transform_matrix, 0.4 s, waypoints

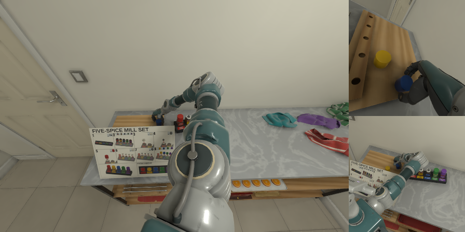R 403 -613 43, -1 1 -100, 98 -19 -1, 55, tips 15 12 124, 24 82 125, 6 82 125, -10 40 66, -22 39 59. Base. Head -70 45. Camera 80 -84 710, 24 -66 -71, -94 -34 0
matrix: 0.190 0.982 -0.007 0.403 0.982 -0.189 0.015 -0.613 0.013 -0.010 -1.000 0.043; gripper: 0.055; thumb: 0.015 0.012 0.124; index: 0.024 0.082 0.125; middle: 0.006 0.082 0.125; ring: -0.010 0.040 0.066; little: -0.022 0.039 0.059
base: 0.000 0.000 0.000
head: -1.222 0.780

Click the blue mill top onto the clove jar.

matrix: 0.190 0.982 -0.016 0.402 0.982 -0.190 0.011 -0.614 0.007 -0.018 -1.000 0.041; gripper: 0.043; thumb: 0.015 0.018 0.124; index: 0.024 0.075 0.125; middle: 0.006 0.075 0.125
base: 0.000 0.000 0.001
head: -1.209 0.778
